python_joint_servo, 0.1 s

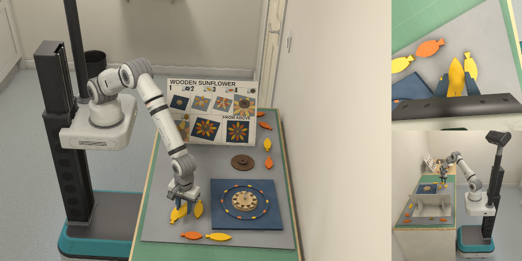R joints 50 49 85 0 46 61, 454 -476 69, 0 0 -100, -93 37 0, 34. Torso joints 518. Base. Camera 549 -1638 1339, -4 79 -61, 100 6 1
arm.servo_j([0.878, 0.854, 1.489, -0.004, 0.800, 1.071])
arm.gripper.move(0.034)
torso.move(0.518)
base.move(0.000, 0.000, 0.000)

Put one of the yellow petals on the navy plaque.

arm.servo_j([0.800, 0.912, 1.365, 0.007, 0.863, 1.315])
arm.gripper.move(0.026)
